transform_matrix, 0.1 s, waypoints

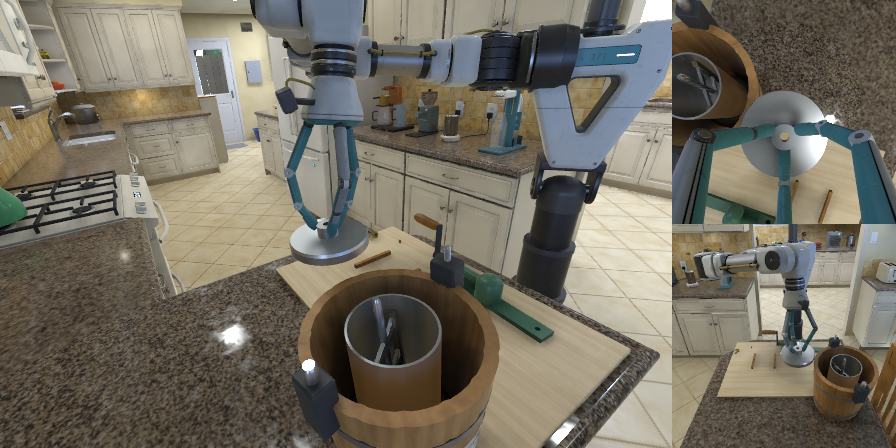R 556 -397 284, 16 -4 -99, -72 -69 -9, 25, tips 0 -18 199, 17 11 199, -16 10 199. Base. Camera 950 -191 497, -81 -39 -43, -41 91 -6
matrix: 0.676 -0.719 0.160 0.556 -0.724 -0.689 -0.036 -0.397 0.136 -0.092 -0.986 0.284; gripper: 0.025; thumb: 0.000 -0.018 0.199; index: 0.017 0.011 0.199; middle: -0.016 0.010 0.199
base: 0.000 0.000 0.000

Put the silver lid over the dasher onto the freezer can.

matrix: 0.712 -0.686 0.150 0.621 -0.691 -0.722 -0.022 -0.345 0.123 -0.088 -0.988 0.324; gripper: 0.011; thumb: 0.000 -0.002 0.194; index: -0.003 -0.003 0.191; middle: 0.003 -0.002 0.191
